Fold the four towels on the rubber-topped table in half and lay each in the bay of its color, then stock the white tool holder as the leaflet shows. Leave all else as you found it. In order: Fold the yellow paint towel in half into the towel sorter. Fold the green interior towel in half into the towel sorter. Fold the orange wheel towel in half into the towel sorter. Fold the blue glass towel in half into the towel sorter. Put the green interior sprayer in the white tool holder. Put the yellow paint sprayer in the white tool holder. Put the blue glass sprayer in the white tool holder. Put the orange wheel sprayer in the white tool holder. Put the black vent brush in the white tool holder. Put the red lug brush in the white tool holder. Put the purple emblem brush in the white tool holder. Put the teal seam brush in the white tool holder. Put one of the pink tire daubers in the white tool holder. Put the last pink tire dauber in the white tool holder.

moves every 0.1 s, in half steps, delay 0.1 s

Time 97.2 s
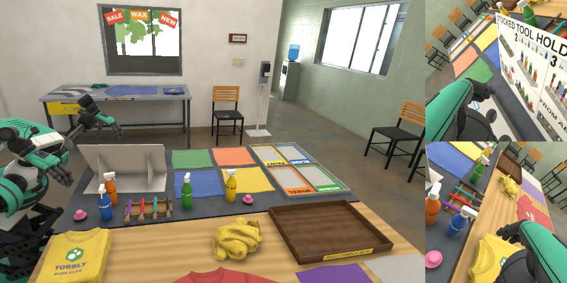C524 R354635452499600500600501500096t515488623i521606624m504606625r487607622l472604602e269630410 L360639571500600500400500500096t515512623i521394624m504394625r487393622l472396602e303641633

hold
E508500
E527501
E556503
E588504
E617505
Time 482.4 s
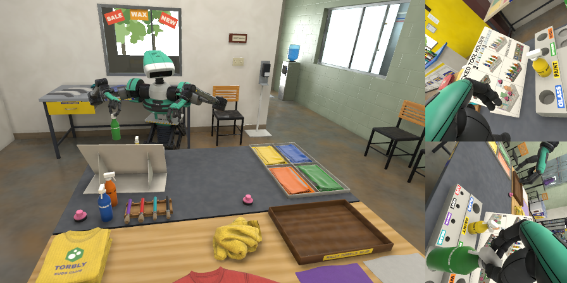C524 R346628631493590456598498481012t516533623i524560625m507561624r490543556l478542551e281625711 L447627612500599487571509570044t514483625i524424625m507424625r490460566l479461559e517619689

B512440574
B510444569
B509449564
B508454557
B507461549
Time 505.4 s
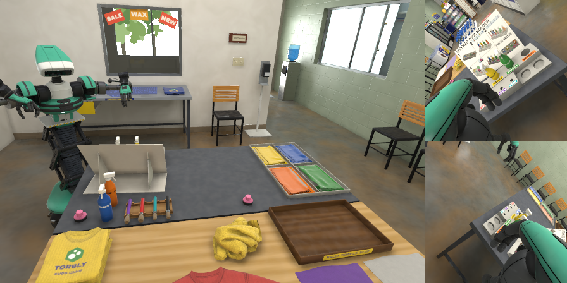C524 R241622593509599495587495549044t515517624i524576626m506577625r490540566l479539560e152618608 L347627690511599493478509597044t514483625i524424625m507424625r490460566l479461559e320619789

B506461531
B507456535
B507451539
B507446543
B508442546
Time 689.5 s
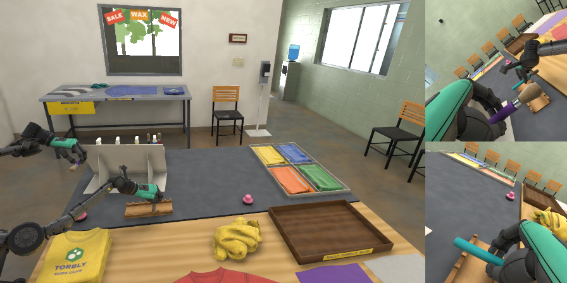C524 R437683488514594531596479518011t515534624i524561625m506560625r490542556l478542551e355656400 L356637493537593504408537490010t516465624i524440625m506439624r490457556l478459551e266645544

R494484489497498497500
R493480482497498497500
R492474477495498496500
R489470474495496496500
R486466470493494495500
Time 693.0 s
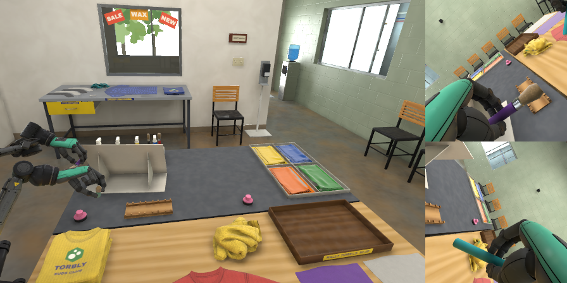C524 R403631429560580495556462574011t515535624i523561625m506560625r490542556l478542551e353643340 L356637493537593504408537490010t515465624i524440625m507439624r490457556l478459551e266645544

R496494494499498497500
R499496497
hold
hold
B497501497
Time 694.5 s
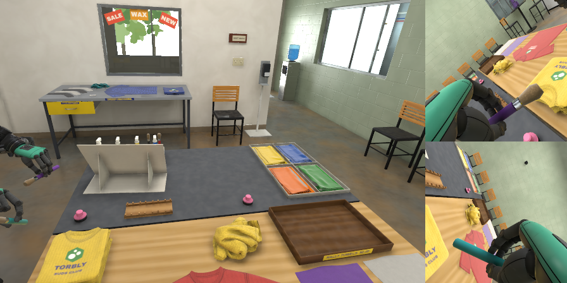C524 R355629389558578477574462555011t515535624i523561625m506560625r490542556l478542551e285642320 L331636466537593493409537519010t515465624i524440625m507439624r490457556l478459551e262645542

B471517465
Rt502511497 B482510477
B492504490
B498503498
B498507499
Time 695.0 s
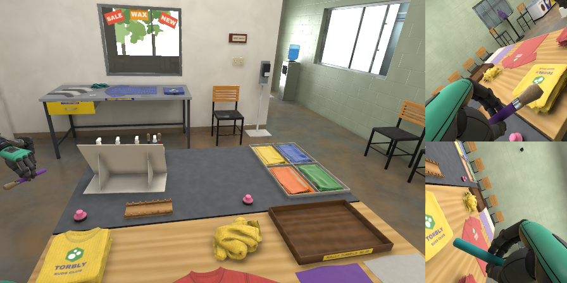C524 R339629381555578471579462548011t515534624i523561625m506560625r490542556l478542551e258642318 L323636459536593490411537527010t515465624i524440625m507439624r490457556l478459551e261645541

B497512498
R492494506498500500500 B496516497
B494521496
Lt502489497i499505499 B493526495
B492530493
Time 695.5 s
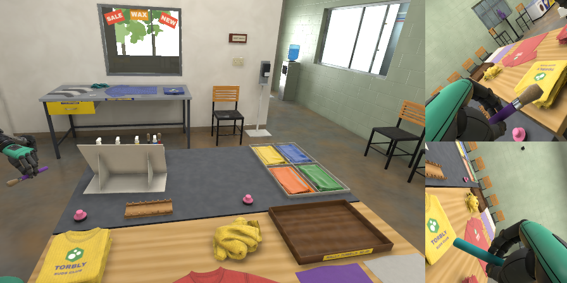C524 R336629387554579470580462547011t515534624i523561625m506560625r490542556l478542551e255642325 L321637466536593489411537528010t515465624i524440625m507439624r490457556l478459551e260645547

B491533492
B490538491
B489542490
B488545490
B487548489
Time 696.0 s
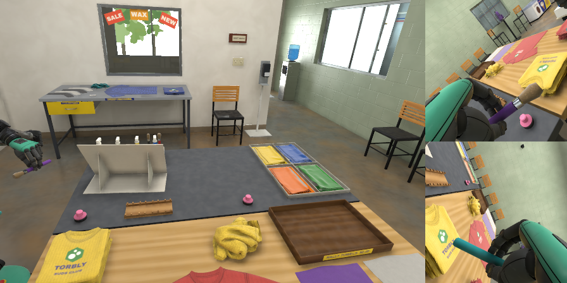C524 R328629402553579469581462544011t515534624i523561625m506560625r490542556l478542551e245642342 L315637481535593488412537531010t516465624i523439625m507439624r490457556l478459551e257645564

B487551488
B486553488
B485555488
B485556487
B485558486
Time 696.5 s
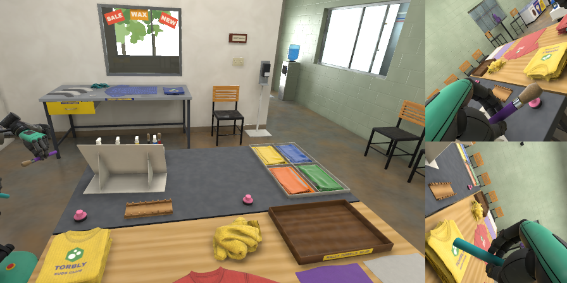C524 R318629425552578466583462541011t515534624i523561625m506560625r490542556l478542551e233642367 L309637504535593486414537535010t516465624i523439625m507439624r490457556l478459551e254645589

B484559486
Lt500489497i499506498m499504499 B484560486
B484559487
B484559487
B485559487
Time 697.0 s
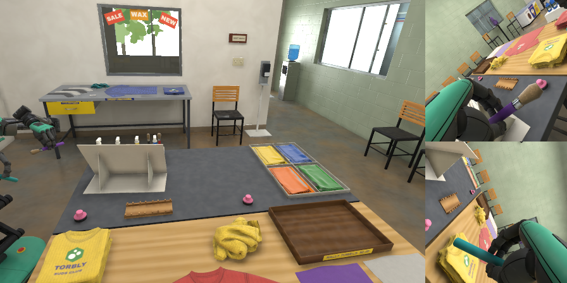C524 R307629450550578463585462536011t515534624i523561625m506560625r490542556l478542551e219642397 L302637530534593484416537539010t515464624i523440625m506439625r490457556l478459551e252645617

B485558486
B485556487
B485554488
B486552488
B487550488
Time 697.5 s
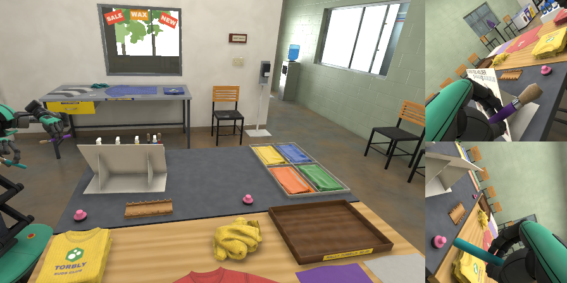C524 R299629475548578461587462532011t515534624i523561625m506560625r490542556l478542551e208642427 L298637555533593483418537543010t515464624i523440625m506439625r490457556l478459551e252645645

B488547489
B488544490
B489540491
B490536492
B491533493
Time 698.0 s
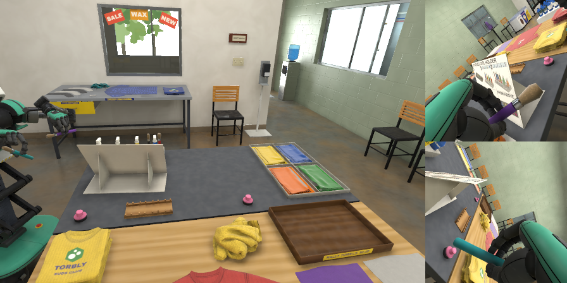C524 R293629495547578459588462529011t515534624i523561625m506560625r490542556l478542551e200642451 L295637575532593481420537546010t515464624i523440625m506439625r490457556l478459551e253645667

B492529493
Rt500511497 B494524494
B495519495
B496515497
B497510498
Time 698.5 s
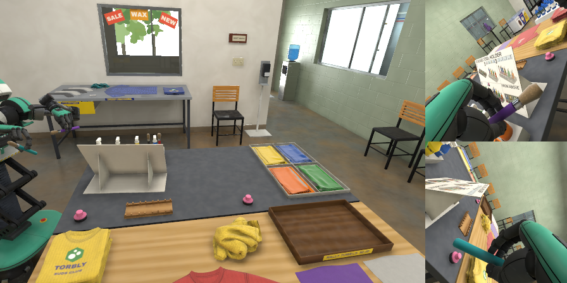C524 R290629506546578458589462527011t515534624i523561625m506560625r490542556l478542551e196642465 L294637586532593481421537548010t515464624i523440625m506439625r490457556l478459551e254645680

B498505499
B499503499
B499507499
B497513498
B495519497
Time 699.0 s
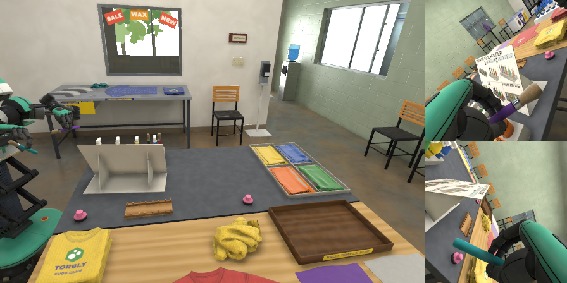C524 R289630508546579458589462526011t515534624i523561625m506560625r490542556l478542551e195642469 L293637588532593481421537549010t515464624i523440625m506439625r490457556l478459551e254645684

B493526496
B492532496
B491538495
B490543494
B489547493
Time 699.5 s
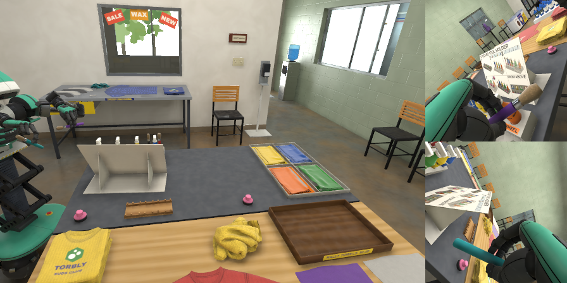C524 R287629524545579457589462525011t515534624i523561625m506560625r490542556l478542551e193642484 L293637604532593480422537550010t515464624i523440625m506439625r490457556l478459551e255645698

B488551492
B487554492
B486556492
B486557492
B486558491
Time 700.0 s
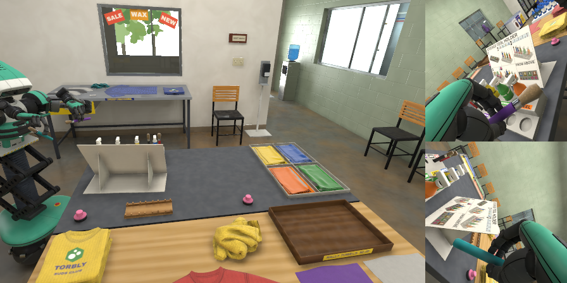C524 R284629550544578456590462522011t515534624i523561625m506560625r490542556l478542551e189642512 L292637630531593479423537552010t515464624i523440625m506439625r490457556l478459551e257645724

B486558492
B486556492
B487554492
B488551493
B489547493
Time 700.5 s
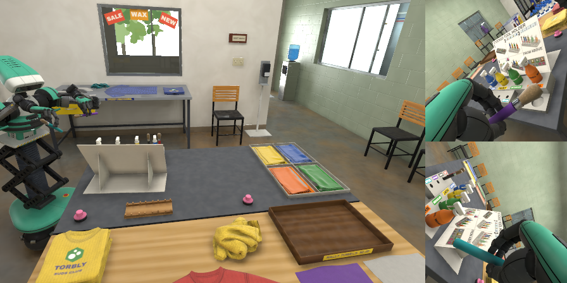C524 R282629578542578455591462519011t515534624i523561625m506560625r490542556l478542551e185642543 L292637658530593478425537554010t515464624i523440625m506439625r490457556l478459551e260645753

B490542494
B491538495
B492532495
B493526496
B495520497
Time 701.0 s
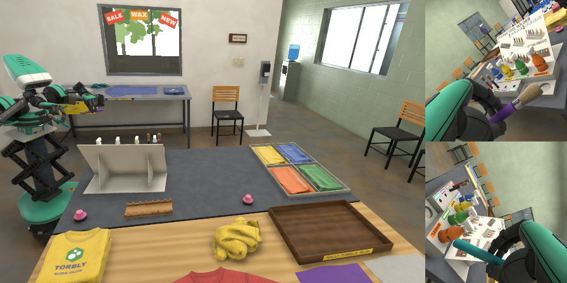C524 R281629597541578454591462518011t515534624i523561625m506560625r490542556l478542551e183642565 L293637677530593477426537556010t515464624i523440625m506439625r490457556l478459551e263645773

B497513498
B499506499
B502503499
B507504498
B513507496
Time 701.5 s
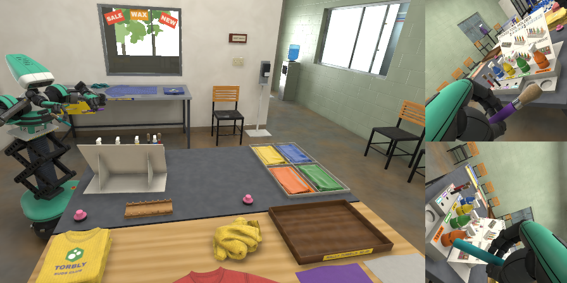C524 R281629601541578454591462517011t515534624i523561625m506560625r490542556l478542551e183642572 L294636680530593478426537557010t515464624i523440625m506439625r490457556l478459551e264645779

Rt502511496 B519510494
B524513492
B529516490
B533518489
B536520488
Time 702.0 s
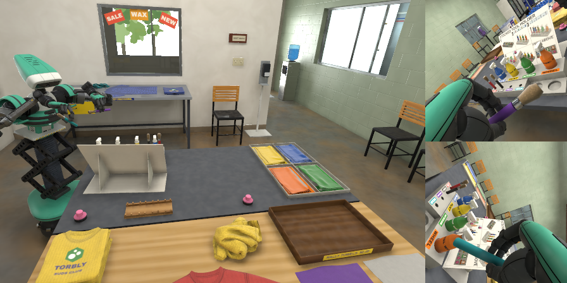C524 R292629600540578452592462514011t515534624i523561625m506560625r490542556l478542551e192642574 L307637679529593477428537559010t515464624i523440625m506439625r490457556l478459551e278645779

B538521487
B539522487
B539522487
B538521487
B536520488
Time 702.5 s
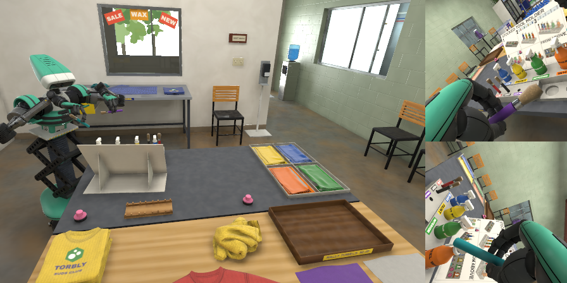C524 R311629599537578450592462510011t515534624i523561625m506560625r490542556l478542551e209642577 L330637677528593475431537562010t515464624i523440625m506439625r490457556l478459551e305645778

B533518489
B529516490
B525514491
B520511493
B514508495
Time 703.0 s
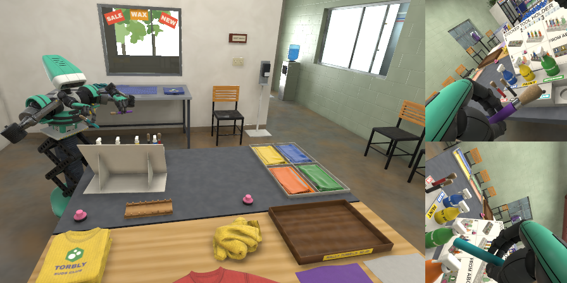C524 R325629597535579449593463506011t515534624i523561625m506560625r490542556l478542551e223642579 L347637674527593474433537565010t515464624i523440625m506439625r490457556l478459551e327645776

B507505498
hold
hold
hold
hold
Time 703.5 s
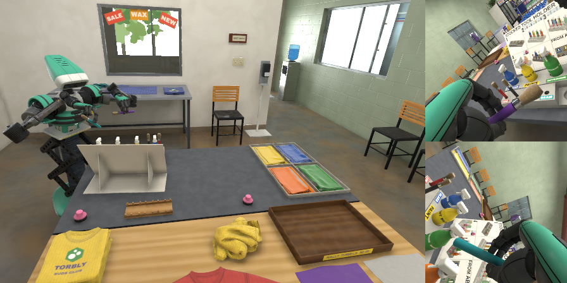C524 R327629597535578449592462506011t515534624i523561625m506560625r490542556l478542551e227642580 L349636674527593474434537565010t515464624i523440625m506439625r490457556l478459551e332645776

hold
hold
hold
L500500500498500501500
L504502498495498503500
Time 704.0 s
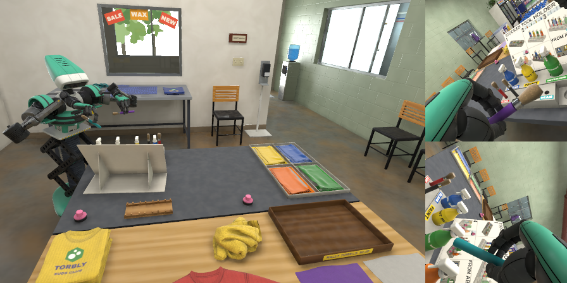C524 R327629597535578449592462506011t515534624i523561625m506560625r490542556l478542551e227642580 L349637674527593474434537565010t515464624i523440625m506439625r490457556l478459551e332645776

L508504498491498505500
L511504499489496506500
L512506498486496508500t500490496m500505497
L516506496481496510500
L520510494479494511500
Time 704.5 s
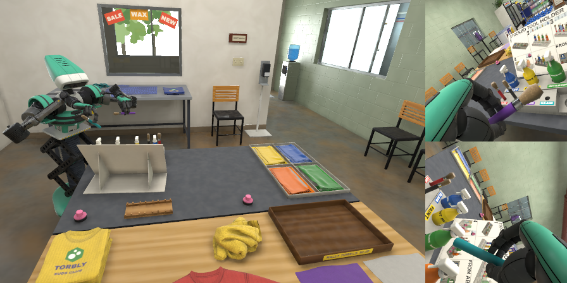C524 R327629597535578449592462506011t515534624i523561625m506560625r490542556l478542551e227642580 L352638673522591465430539559010t515465624i523440625m506439624r490457556l478459551e331648777

L521512493477492512500
Rt500511497 L523512492474492516500
L523514492473494517500
L523514492472492515500
L525514491472492515500
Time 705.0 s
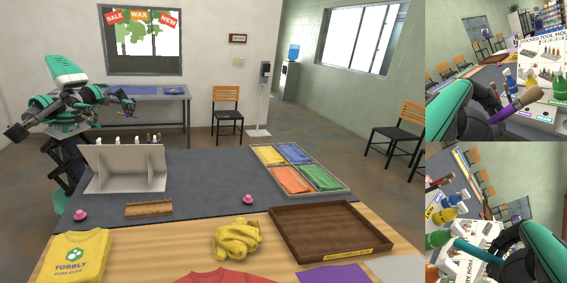C524 R327629597535578449592462506011t515534624i523561625m506560625r490542556l478542551e227642580 L358641670512584447420540545010t515465624i523440625m506439624r490457556l478459551e327654781

L524514490472492515500
L524516490472492515500
L524516490474492514500
L523516488474492514500
L520514487475492513500
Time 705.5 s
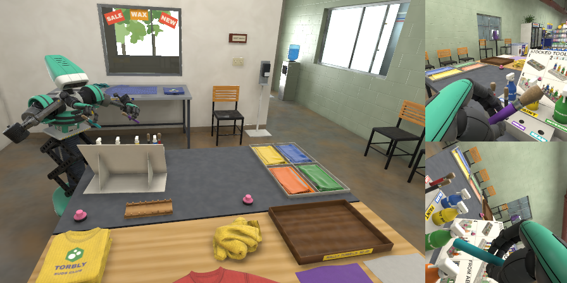C524 R327629597535578449592462506011t515534624i523561625m506560625r490542556l478542551e227642580 L364645666505569428412537529010t515465624i523440625m506439624r490457556l478459551e323662782

L518514488477494512500e490522494
L518514486479494511500
L518514486479494511500
L517514482477494512500
L519514481477494512500t502489497m500505499
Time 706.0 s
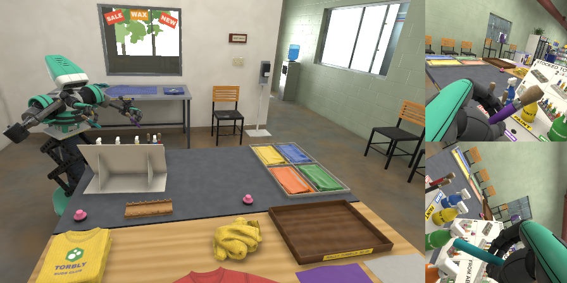C524 R327629597535578449592462506011t515534624i523561625m506560625r490542556l478542551e227642580 L369648662501553415406530517010t515465624i523440625m506439624r490457556l478459551e320669779

L518516479477492512500
L518518479478492514500
L517516477478494514500
L516516475477494512500
L516518475477492512500
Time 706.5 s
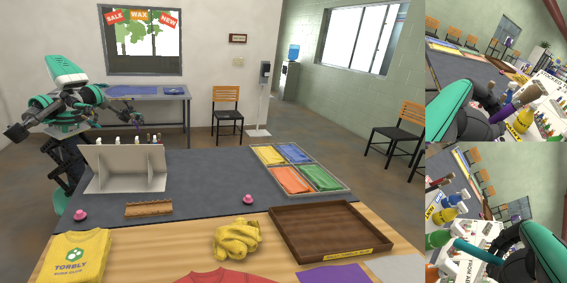C524 R327629597535578449592462506011t515534624i523561625m506560625r490542556l478542551e227642580 L374652655500534406402519507010t515465624i523440625m506439625r490457556l478459551e316678772

L518516474479492511500
L515514474481494510500
L513514473482496509500
L513516473486496508500
L512514476488496507500
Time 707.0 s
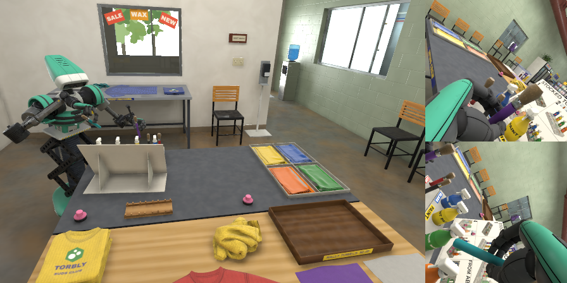C524 R327629597535578449592462506011t515534624i523561625m506560625r490542556l478542551e227642580 L378656647502517402400509499010t515465624i523440625m506439625r490457556l478459551e311686761

L510510476489496506500
L507510476493496504500
L506510474495498503500
L506510474496498502500
L506510474
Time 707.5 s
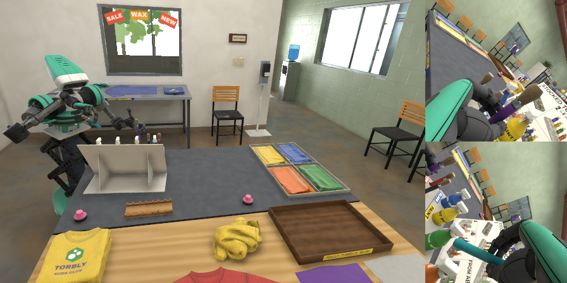C524 R327629597535578449592462506011t515534624i523561625m506560625r490542556l478542551e227642580 L380659640504510401400505496010t515465624i523440625m506439625r490457556l478459551e308690752

L506510472498500501500e501498477
L503510471496500502500e501496477
L503510471
L503510471
Rt502511496 L504508473498498501500
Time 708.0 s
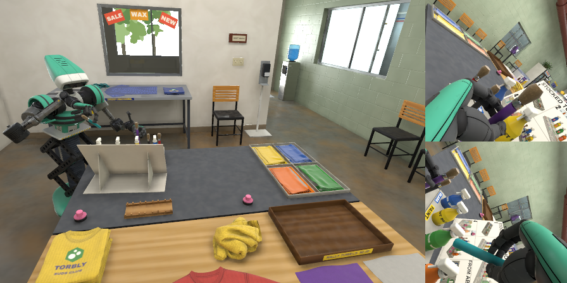C524 R327629597535578449592462506011t515534624i523561625m506560625r490542556l478542551e226642580 L381662632504508400400503496010t515465624i523440625m506439625r490457556l478459551e308689745

L505508475
L504508478
L503506480
L500504484498500501500
L501504488
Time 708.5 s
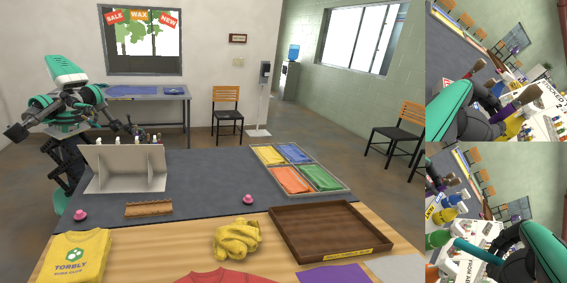C524 R327629597535578449592462506011t515534624i523561625m506560625r490542556l478542551e226642580 L382664626505507400400503495010t515465624i523440625m506439625r490457556l478459551e307689738

hold
L501498497
hold
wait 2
L498500501
L499502503
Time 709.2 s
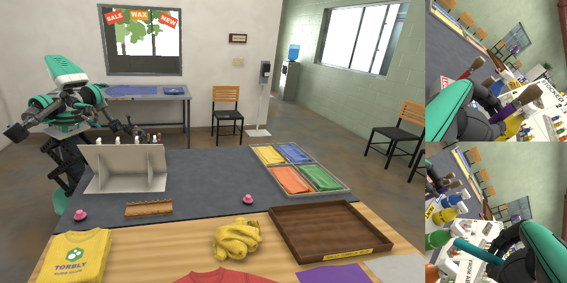C524 R327629597535578449592462506011t515534624i523561625m506560625r490542556l478542551e226642580 L382665625505507400400502495010t515465624i523440625m506439625r490457556l478459551e306688736

L499502503501500502500
L499502503
L498504501503500501500
L499506503
L499504503501500502500
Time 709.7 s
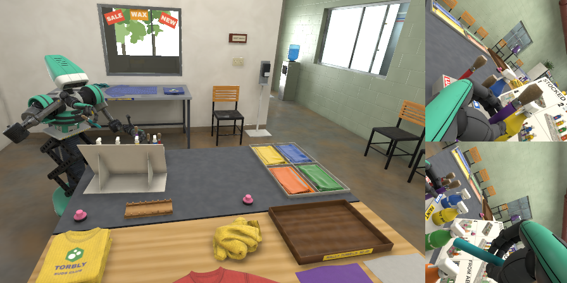C524 R327629597535578449592462506011t515534624i523561625m506560625r490542556l478542551e226642580 L382666625505508400400502495010t515465624i523440625m506439625r490457556l478459551e306689736

L499504503501500502500
hold
L499502503
L499502503501500502500
L500502500
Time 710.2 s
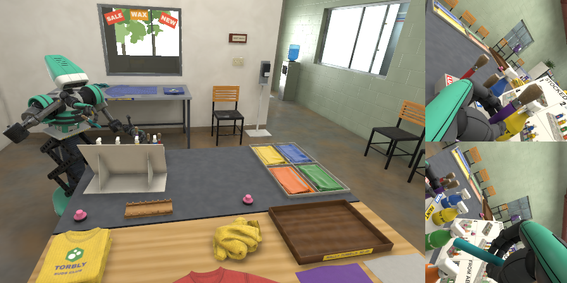C524 R327629597535578449592462506011t515534624i523561625m506560625r490542556l478542551e226642580 L382667626505509401400501495010t515465624i523440625m506439625r490457556l478459551e306689737

L500500500
hold
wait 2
Rt500510497m500494497
hold
hold
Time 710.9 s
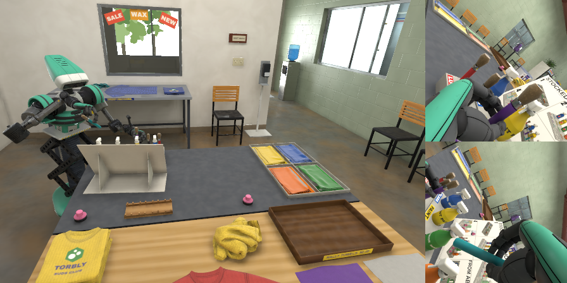C524 R327629597535578449592462506011t515534624i523561625m506560625r490542556l478542551e226642580 L382667626505510401400500495010t515465624i523440625m506439625r490457556l478459551e306689737

L500502500
L500504500
L500506500
L500506500
L500506500
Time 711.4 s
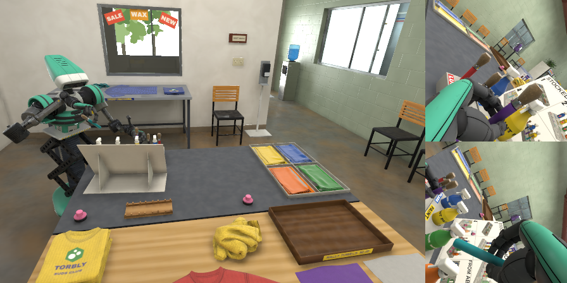C524 R327629597535578449592462506011t515534624i523561625m506559625r490542556l478542551e226642580 L382668626505510401400500495010t515465624i523440625m506439625r490457556l478459551e306689737

L500506500
L498506501
L498506501
L500504500
L500504500
